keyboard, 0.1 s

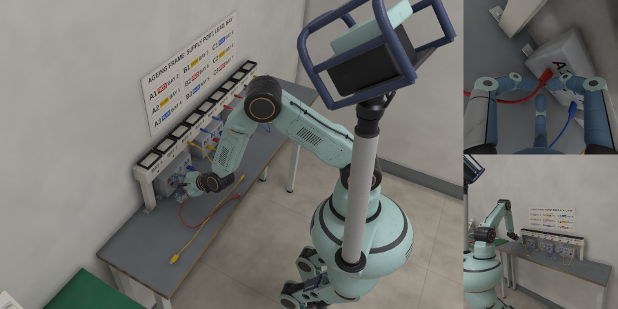R -200 1119 997, -65 63 42, 27 -33 90, 22, tips 0 -19 132, 16 9 133, -16 10 132. Base. Camera 1178, 0 69 72, 100 0 0

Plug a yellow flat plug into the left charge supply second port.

> d4 r3 s2
